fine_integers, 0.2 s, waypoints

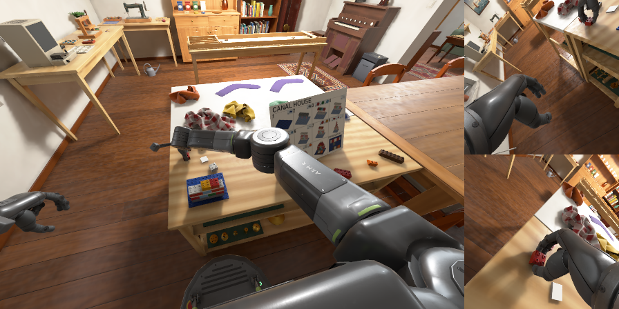R 620 81 21, 0 0 -100, 99 12 0, 29, tips 15 22 125, 24 66 126, 7 67 125, -10 40 66, -22 39 59. L 361 431 131, 0 0 -100, -100 9 0, 42, tips 15 -18 124, 24 -75 125, 7 -75 126, -10 -41 66, -21 -39 60. Base. Head -13 46. Camera 95 -15 587, 64 -16 -75, -23 -97 1
62011,8144,2070,20820,23514,-2,2918,1508,2243,12465,2408,6622,12559,654,6700,12541,-953,4003,6562,-2157,3910,5928,36092,43060,13056,21122,-23216,30,4208,1473,-1787,12433,2408,-7478,12512,663,-7512,12560,-963,-4055,6597,-2096,-3943,5971,0,0,0,-2344,8030

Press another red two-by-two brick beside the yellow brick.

62006,8147,2044,20822,23515,-6,1107,1808,5743,11265,2108,5022,12059,554,5400,11941,-953,4003,6262,-2057,3910,5729,36096,43044,13057,21120,-23215,37,4203,1470,-1772,12434,2406,-7541,12511,661,-7505,12564,-964,-4051,6566,-2121,-3946,5946,1,4,1,-2349,8028
